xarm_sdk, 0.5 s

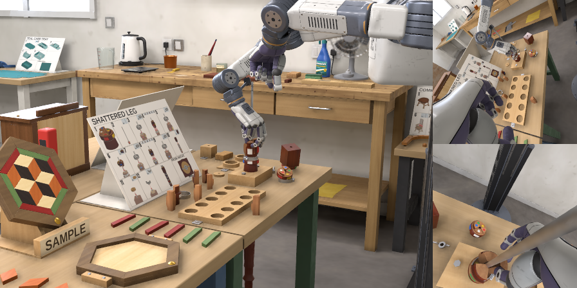R 489 -152 126, 5 -23 -97, -87 48 -16, 24, tips 15 30 124, 21 77 126, 4 60 126, -11 43 56, -22 42 51. L 400 332 368, 0 0 -100, -31 95 0, 23, tips 16 -21 107, 17 -73 108, 6 -44 74, -10 -40 66, -21 -39 59. Base. Camera 331 1825 587, 14 -96 -23, -99 -14 0
right.set_servo_cartesian([489.2, -152.5, 125.6, -170.9, -10.4, -120.5])
right.set_gripper_position(210)
right.move_thumb(14.8, 29.8, 123.9)
right.move_index(21.0, 77.3, 125.7)
right.move_middle(3.8, 59.7, 125.5)
right.move_ring(-10.6, 43.2, 56.2)
right.move_little(-22.0, 41.6, 51.1)
left.set_servo_cartesian([400.4, 332.2, 368.1, -179.8, 0.0, -161.8])
left.set_gripper_position(201)
left.move_thumb(16.2, -20.8, 106.7)
left.move_index(16.8, -73.4, 107.5)
left.move_middle(6.0, -43.7, 74.4)
left.move_ring(-10.0, -40.3, 65.8)
left.move_little(-21.2, -39.0, 59.3)
base.move(0.0, 0.0, 0.0)

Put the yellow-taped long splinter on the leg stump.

right.set_servo_cartesian([492.9, -159.9, 125.5, -176.7, -6.7, -119.7])
right.set_gripper_position(209)
right.move_thumb(14.7, 29.9, 123.9)
right.move_index(21.0, 77.5, 125.7)
right.move_middle(4.6, 59.7, 125.5)
right.move_ring(-10.8, 43.4, 55.9)
right.move_little(-21.6, 41.6, 51.1)
left.set_servo_cartesian([400.2, 331.9, 368.5, -179.8, 0.0, -161.8])
left.set_gripper_position(200)
left.move_thumb(16.6, -20.4, 105.8)
left.move_index(16.8, -73.2, 107.5)
left.move_middle(6.6, -43.9, 73.9)
left.move_ring(-10.1, -40.2, 65.6)
left.move_little(-20.9, -39.0, 59.3)
base.move(0.0, 0.1, 0.0)
